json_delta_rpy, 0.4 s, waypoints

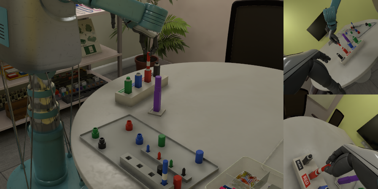R 390 -298 191, 3 -1 -100, 53 -85 2, 7, tips 15 35 124, 22 57 125, 4 57 125. L 479 -11 234, 1 -26 -97, -4 97 -26, 96, tips 15 12 123, 21 -106 124, 4 -106 125. Base. Camera -721 -1360 747, 64 63 -45, 71 -70 2

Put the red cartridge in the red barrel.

{"right": {"position": {"x": -1.3, "y": -0.7, "z": -45.1}, "rotation": {"roll": 0.0, "pitch": -0.1, "yaw": 0.0}, "grip": 0.00, "thumb": {"thumb_x": 0.9, "thumb_y": 10.4, "thumb_z": -3.0}, "index": {"index_x": -0.8, "index_y": -7.1, "index_z": -2.6}, "middle": {"middle_x": 0.3, "middle_y": -3.1, "middle_z": -1.6}}, "base": {"forward": -0.2, "left": -0.1, "turn_left": 0.0}}
